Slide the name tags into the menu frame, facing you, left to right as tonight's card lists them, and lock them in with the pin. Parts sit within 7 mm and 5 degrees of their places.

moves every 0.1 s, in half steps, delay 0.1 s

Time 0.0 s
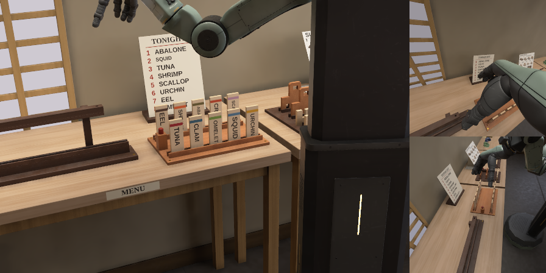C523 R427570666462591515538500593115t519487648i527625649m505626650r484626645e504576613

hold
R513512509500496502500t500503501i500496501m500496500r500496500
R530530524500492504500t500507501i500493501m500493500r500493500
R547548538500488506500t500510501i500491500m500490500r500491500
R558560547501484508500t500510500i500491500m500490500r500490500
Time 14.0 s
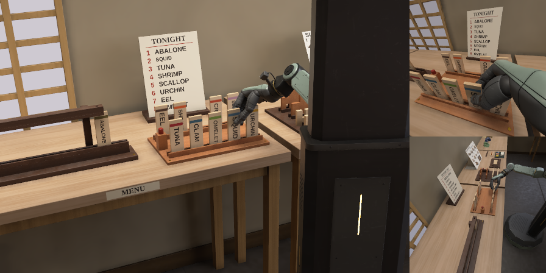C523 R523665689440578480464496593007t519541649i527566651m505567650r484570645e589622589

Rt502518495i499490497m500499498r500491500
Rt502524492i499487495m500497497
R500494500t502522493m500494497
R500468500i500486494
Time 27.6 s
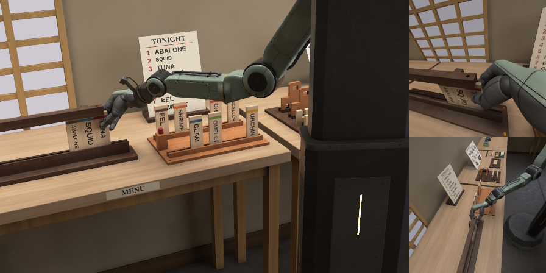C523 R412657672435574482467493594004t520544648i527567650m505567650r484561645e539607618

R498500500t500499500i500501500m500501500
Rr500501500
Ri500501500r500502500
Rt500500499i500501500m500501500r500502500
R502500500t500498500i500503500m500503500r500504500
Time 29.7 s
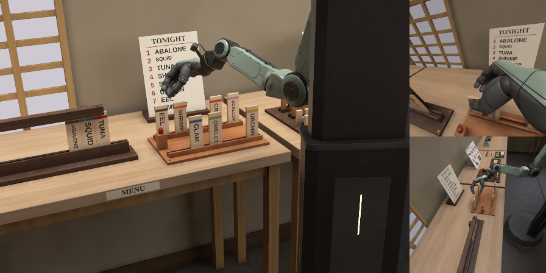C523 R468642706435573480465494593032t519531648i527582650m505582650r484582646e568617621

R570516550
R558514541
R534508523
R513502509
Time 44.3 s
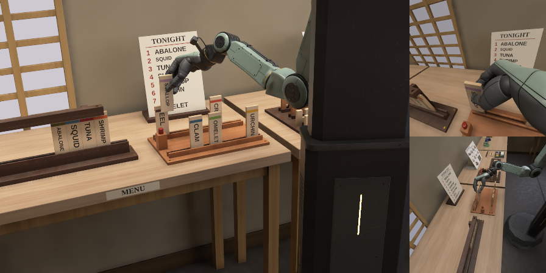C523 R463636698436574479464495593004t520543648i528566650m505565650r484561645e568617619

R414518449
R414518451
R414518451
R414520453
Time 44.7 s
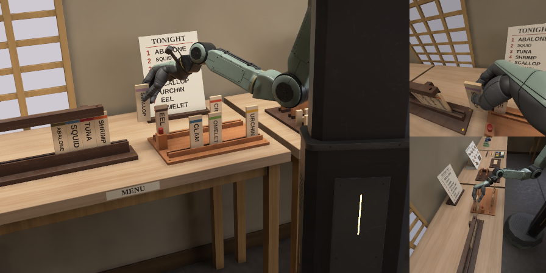C523 R444640687436574479464495593004t520543648i528566650m505565650r484561645e561616618

R418526455
R435540465
R456548478
R479532490
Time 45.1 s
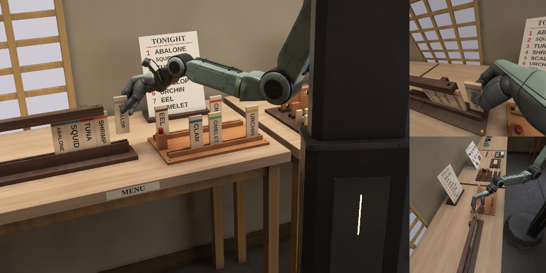C523 R427648678436574479464495593004t520543648i528566650m505565650r484561645e552613618

R496512498
hold
hold
hold
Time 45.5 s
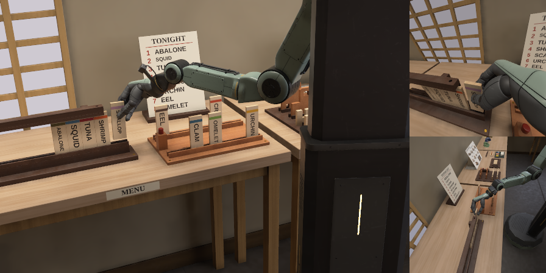C523 R426650678436574479464495593004t520543648i528566650m505565650r484561645e550612618

hold
R498504500504498498500
R496506498506498496500
R496512498
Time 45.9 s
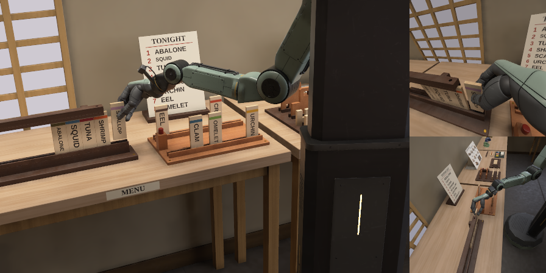C523 R425651678437575480463494593004t520543648i528566650m505565650r484561645e550612618

R498518498
R500520498
R498518498
R492512499
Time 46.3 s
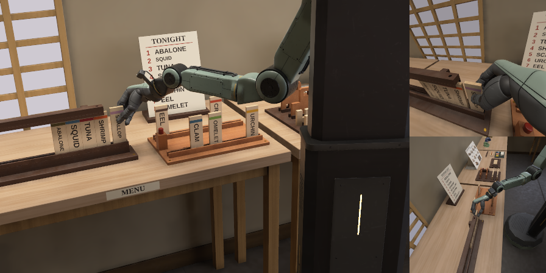C523 R425655677438576480463494593004t520543648i528566650m505565650r484561645e549612618

R486506495
R477504490
R469500486
R465498485
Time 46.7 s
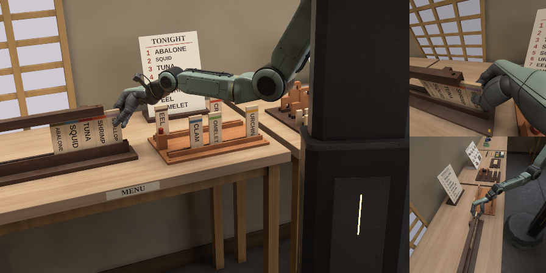C523 R421657676437575480463494593004t520543648i528566650m505565650r484561645e546610618

R465500487
R469500488
R475498488t501517494m501492496
R485498493
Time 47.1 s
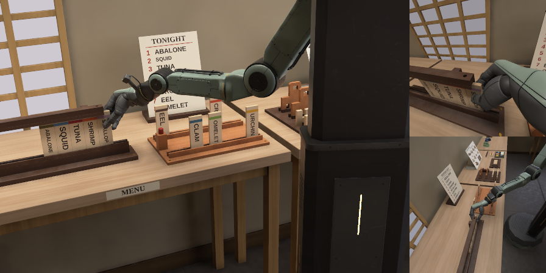C523 R413657673438576480463494593004t520543648i528566650m505565650r484561645e540607619

hold
R500500500500498502500
hold
hold
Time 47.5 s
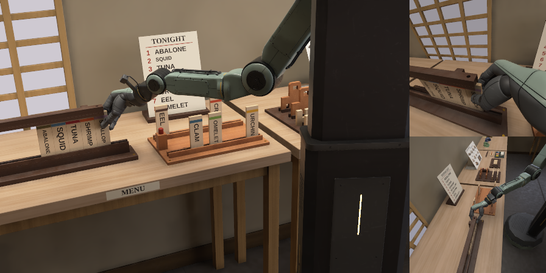C523 R412656672437575480463493592004t520543648i528566650m506565650r484561645e539606619

R500500500t501513496i499492497m500494497
Rt500504499i500497499m500498499
R498500500t500499500i500501500m500501500
Rr500501500
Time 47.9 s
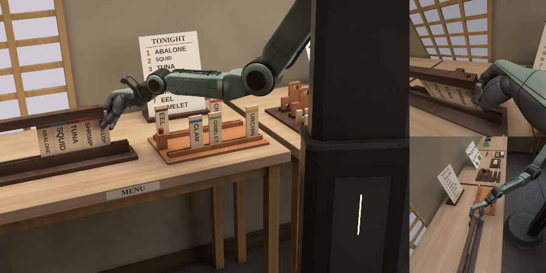C523 R412656672437575480462493592005t520542648i528566650m505566650r484561645e539606619

Ri500501500m500501500r500502500
R504500500t500500499i500501500m500501500r500502500
R512492503t500497500i500503500m500503500r500504500
R525482510t500493500i500508500m500508500r500509500
R543464517t500490501i500511500m500512500r500512500
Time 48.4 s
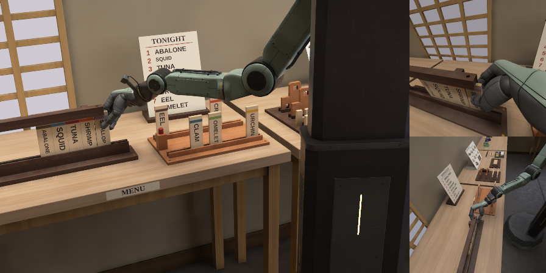C523 R413656673437575480462493592009t520540648i528569650m505568650r484563645e539607619

R560452523t500491500i500510500m500511500r500516500
R576450524t500496500r500511500
R588456525
R598470522500500498500r500502500
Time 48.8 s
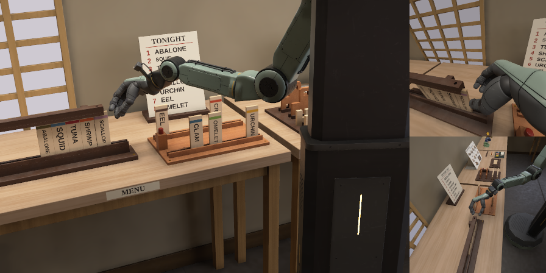C523 R423648677437575480463493592031t519530648i528580650m505580650r484579645e549612618

R604484520
R606490517
R606492517498500498500
R606494519
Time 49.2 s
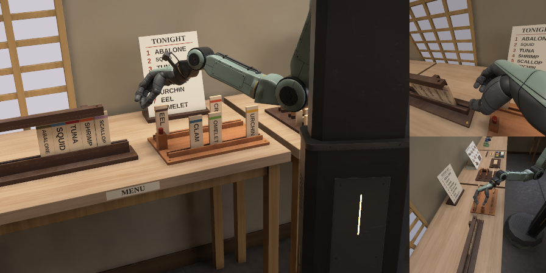C523 R448642682438576481463493593032t520530648i528581650m505581650r484582645e564618613

R606494519500500498500
R606496517
R606498517500500498500
R608500517
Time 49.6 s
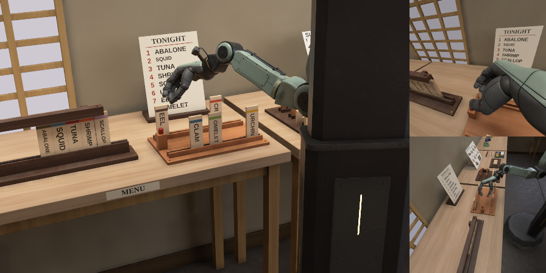C523 R471640686438576481463494593032t520530648i528581650m505581650r484582645e576621607

R608502519
R606504519500500498500
R606506519
R606508519
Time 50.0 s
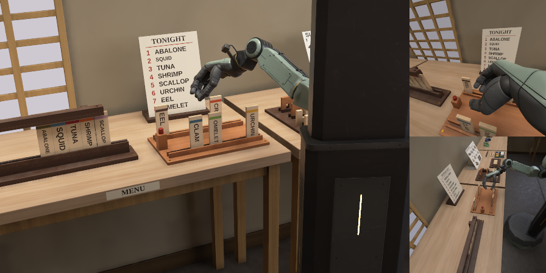C523 R492640689439577481463494593032t520530648i528581650m505581650r484582645e584622601

R606510517
R608512519
R608514519498500498500
R606514519
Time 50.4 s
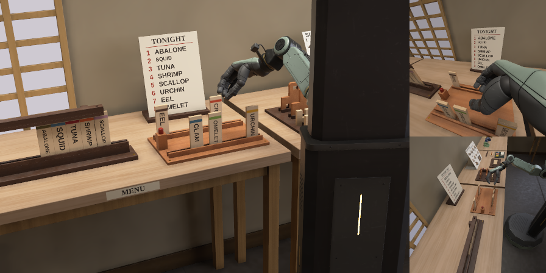C523 R515642693439577481463494593032t520530648i528581650m505581650r484582645e587622596

R604512520500500498500
R594512516
R577510514
R547506510
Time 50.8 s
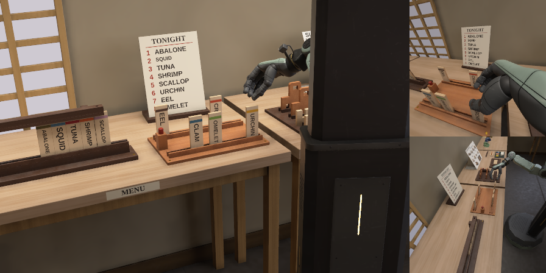C523 R538644697439577481463494593032t520530648i528581650m505581650r484582645e588622597

R518504505
hold
R500500500500502498500
hold
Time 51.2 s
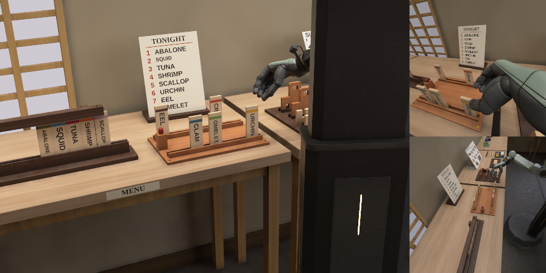C523 R546645698439577481463494593032t520530648i528581650m505581650r484582645e588622598

hold
R490518497t500501500i500498500m500498500r500499500
R479538494t500504500i500495500m500495500r500495500
R475552488m500495500
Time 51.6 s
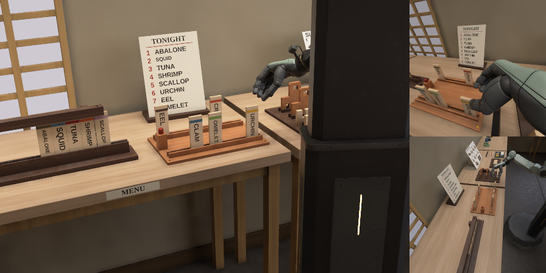C523 R545647698440577481464494593032t520530648i528581650m505581650r484582645e588622598

R475554488t500504500i500495500m500495500r500495500
R479550492t500503500i500495500m500495500r500495500
R488544495500500498500t500503500i500495500m500495500r500495500
R492538497t500503500i500495500m500495500r500495500
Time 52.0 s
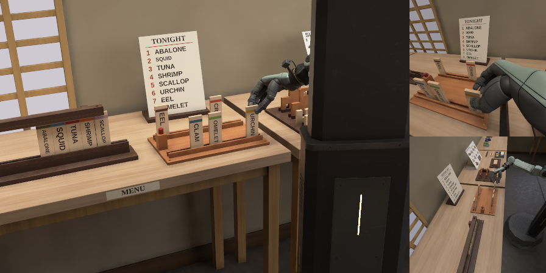C523 R540658696440577481464495593020t520535648i528574650m505574650r484575645e588622594

R496532498t500504500i500495500m500495500r500495500
R498518498i500494500m500495500r500495500
Rt500504501i500494500m500495500r500495500
Rt500504501i500494500m500494500r500495500
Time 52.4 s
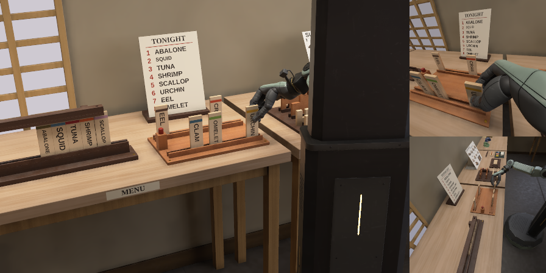C523 R539665695440578481464495593010t520539648i528568650m505568650r484569645e588622594

Rt500501499i500498499m500499499r500494500
Rt500509497i499495498m500499499r500494500
Rt501517494i499492496m500497497
R500494500t502521493i499489495m500495497
